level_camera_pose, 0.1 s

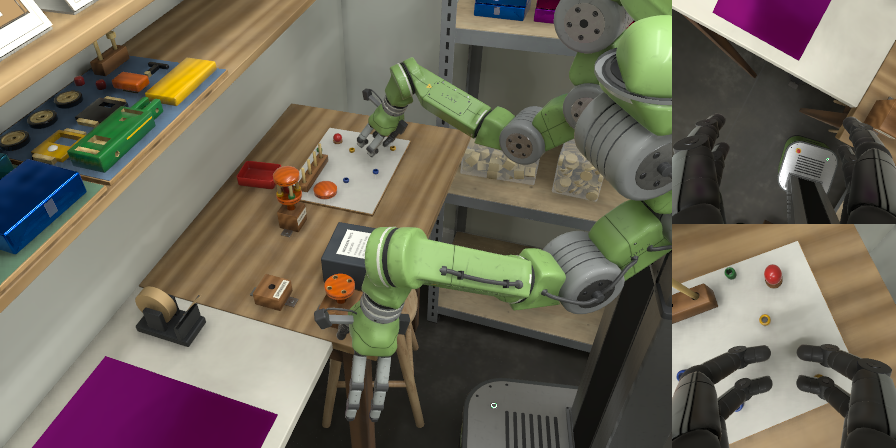R 37 941 1358, -32 91 28, 66 0 75, 25, tips 18 -20 131, 18 21 130, -18 21 130, -18 -21 130. L -22 828 578, -26 97 -2, -8 0 100, 126, tips 18 74 147, 18 -74 147, -18 -74 147, -18 74 147. Base. Camera 979, -4 66 75, 100 7 0
R509735589468591528566500575025t500500500i500500500m500500500r500500500 L495707395474597498492500600126t500500500i500500500m500500500r500500500 B500500500

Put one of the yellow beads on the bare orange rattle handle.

R514735594469591529568500573025t500499500i500499500m500499500r500501500
